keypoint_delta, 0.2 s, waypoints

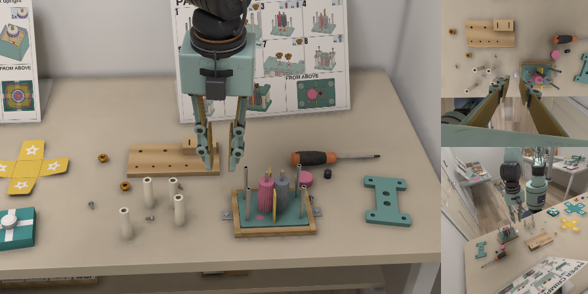R -3 717 852, 1 100 1, 100 -1 -10, 31. Base. Camera 869, 0 63 77, 100 0 0

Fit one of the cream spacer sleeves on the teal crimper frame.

R425526473503499503493501493 B500500500
